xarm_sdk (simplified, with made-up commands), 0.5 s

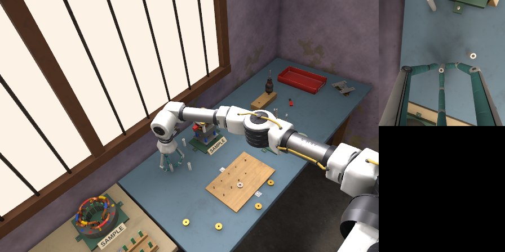R 790 -48 41, 16 0 -99, -96 23 -15, 23, tips 0 -18 200, 16 9 200, -15 8 201. Base. Camera 60 319 1004, 60 -42 -68, -68 -72 -15
arm.set_servo_cartesian([790.2, -47.9, 40.9, -171.2, 2.1, -103.4])
arm.set_gripper_position(112)
arm.move_thumb(0.0, -18.2, 200.5)
arm.move_index(15.7, 8.8, 200.4)
arm.move_middle(-15.2, 8.4, 200.5)
base.move(0.0, 0.0, 0.0)

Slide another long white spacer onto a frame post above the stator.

arm.set_gripper_position(0)
arm.move_thumb(0.0, -9.1, 199.4)
arm.move_index(8.1, 4.8, 199.4)
arm.move_middle(-7.4, 4.4, 199.5)
base.move(0.0, 0.1, 0.0)
